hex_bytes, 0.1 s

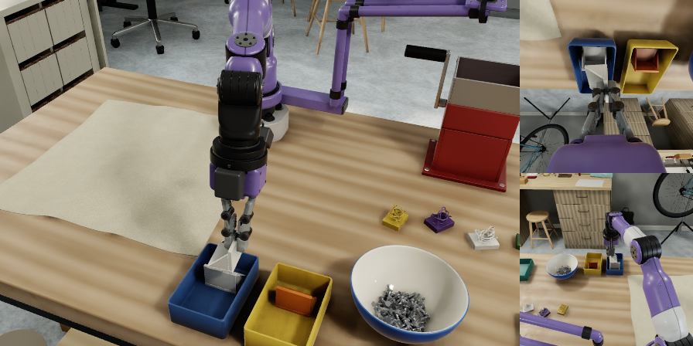R -30 462 487, -4 99 -16, 96 -1 -29, 4. Camera 567, 0 59 81, 100 0 0

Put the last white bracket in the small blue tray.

7797AA833806801850FFF
